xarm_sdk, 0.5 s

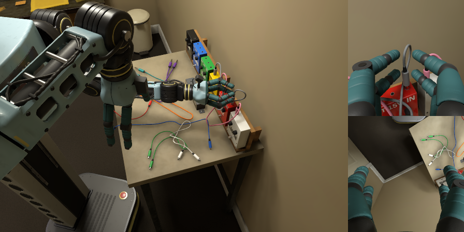R 411 -31 445, 0 0 -100, 0 100 0, 112, tips 19 -66 131, 19 66 131, -19 66 131, -19 -66 131. L 626 322 200, 99 15 1, 15 -98 -12, 18, tips 19 17 131, 19 -17 131, -19 -17 131, -19 17 131. Base. Camera 604 -349 888, -17 60 -78, 97 23 -4
right.set_servo_cartesian([410.5, -31.2, 445.2, -179.9, -0.1, 180.0])
right.set_gripper_position(850)
right.move_thumb(18.6, -65.9, 131.2)
right.move_index(18.6, 65.7, 131.2)
right.move_middle(-18.6, 65.7, 131.2)
right.move_ring(-18.6, -65.7, 131.2)
left.set_servo_cartesian([625.7, 321.6, 200.2, -83.3, -83.1, -88.2])
left.set_gripper_position(135)
left.move_thumb(18.8, 16.9, 131.3)
left.move_index(18.6, -17.0, 131.1)
left.move_middle(-18.6, -17.2, 131.1)
left.move_ring(-18.6, 17.3, 131.0)
base.move(0.0, 0.0, 0.0)

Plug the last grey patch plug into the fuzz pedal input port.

right.set_servo_cartesian([410.7, -31.4, 445.0, -179.9, -0.1, 180.0])
left.set_servo_cartesian([635.9, 325.5, 192.5, -83.1, -83.1, -88.4])
left.set_gripper_position(136)
left.move_thumb(18.9, 17.0, 131.3)
left.move_index(18.6, -16.9, 131.1)
left.move_middle(-18.6, -16.8, 131.4)
left.move_ring(-18.6, 16.9, 131.1)
base.move(0.0, -0.1, 0.0)
